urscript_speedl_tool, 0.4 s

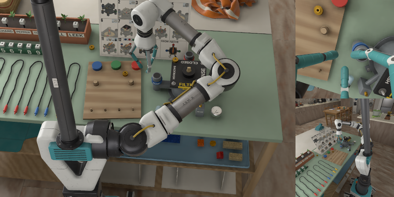R -37 1262 1045, -1 100 -1, 97 0 -25, 27, tips 0 -21 200, 17 10 199, -17 10 200. Base. Camera 1411, -2 82 57, 100 2 0

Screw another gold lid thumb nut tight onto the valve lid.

speedl(in_tool([0.081, -0.164, 0.129, 0.02, -0.11, -0.68]), a=5)
rq_move(203)
set_thumb([0.000, 0.000, 0.000])
set_index([0.000, 0.000, 0.000])
set_middle([0.000, 0.000, 0.000])
set_base([0.000, 0.000, 0.000])
